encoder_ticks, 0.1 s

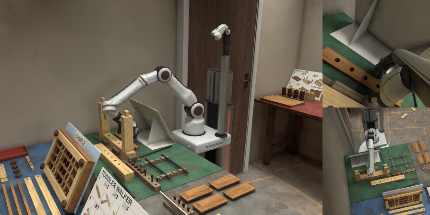R joints 12 36 87 -45 114 132, 519 -152 792, 0 0 -100, -100 0 0, 51, tips 21 31 177, 33 103 178, 9 103 178, -14 57 94, -30 56 85. Torso joints 392. Base. Camera 1351 1583 1595, -52 -81 -29, -84 54 0
2189,2458,3040,1535,3343,3552,51,21,31,177,33,103,178,9,103,178,-14,57,94,-30,56,85,392,0,0,2048

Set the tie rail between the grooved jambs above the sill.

2190,2464,3047,1547,3319,3564,51,21,31,177,33,103,178,9,103,178,-14,57,94,-30,56,84,392,0,0,2048
